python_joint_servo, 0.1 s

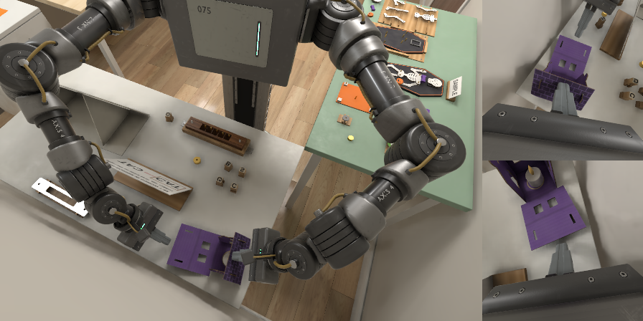R joints 95 15 -127 76 -25 19 -97, 633 -57 37, 9 50 -86, 98 -19 0, 0. L joints 85 36 -93 79 -51 21 -123, 630 157 106, 10 -63 -77, -99 -15 0, 0. Torso joints 678. Base. Camera 708 181 767, -46 -12 -88, -26 97 1
right.servo_j([1.661, 0.268, -2.212, 1.328, -0.438, 0.340, -1.696])
right.gripper.move(0.000)
left.servo_j([1.490, 0.627, -1.615, 1.387, -0.898, 0.364, -2.142])
left.gripper.move(0.000)
torso.move(0.678)
base.move(0.000, 0.000, 0.000)

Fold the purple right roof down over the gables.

right.servo_j([1.622, 0.258, -2.204, 1.298, -0.438, 0.329, -1.718])
left.servo_j([1.489, 0.627, -1.615, 1.389, -0.897, 0.362, -2.141])
base.move(0.000, 0.000, -0.001)
